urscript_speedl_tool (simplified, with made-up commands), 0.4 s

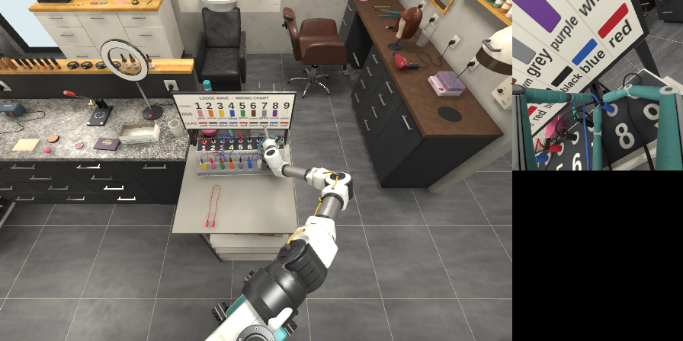R 62 1014 900, -7 41 91, 28 88 -37, 21, tips 0 -17 167, 15 8 167, -14 8 167. Base. Head -42 57. Camera 2044, 0 85 53, 100 0 0

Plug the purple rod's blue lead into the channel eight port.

speedl(in_tool([0.009, 0.014, -0.039, 0.00, 0.00, 0.00]), a=5)
rq_move(215)
set_thumb([0.000, 0.006, -0.001])
set_index([-0.004, -0.002, 0.000])
set_middle([-0.006, 0.003, 0.000])
set_base([0.000, 0.000, 0.000])
set_head([0.00, 0.00])
